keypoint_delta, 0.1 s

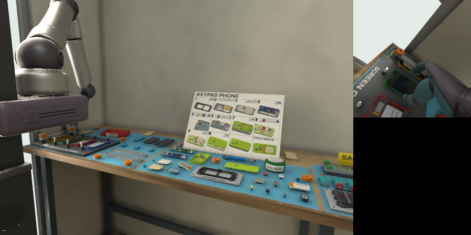R -528 270 1099, 0 100 0, -90 0 43, 60, tips 15 9 124, 23 84 125, 6 84 125, -10 40 66, -22 39 60. Base. Camera 1130, 0 17 99, 100 -2 0

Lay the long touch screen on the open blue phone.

R545467502504499498496499501t500500499i500500500m500500500r500500500l500500500 B500500500
